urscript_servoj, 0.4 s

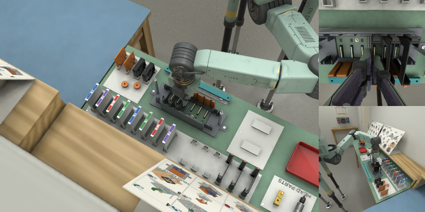R joints -41 108 77 119 68 92 107, 594 -154 92, 0 0 -100, -14 -99 0, 1. Torso joints 595. Base. Camera 1029 35 1146, -33 -22 -92, -39 92 -9
servoj([-0.7122, 1.8890, 1.3375, 2.0793, 1.1813, 1.6098, 1.8722])
rq_move(253)
set_torso([0.595])
set_base([0.000, 0.000, 0.0000])

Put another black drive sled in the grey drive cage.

servoj([-0.7154, 1.8892, 1.3375, 2.0873, 1.1894, 1.6037, 1.8682])
rq_move(222)
set_base([0.000, 0.000, 0.0001])
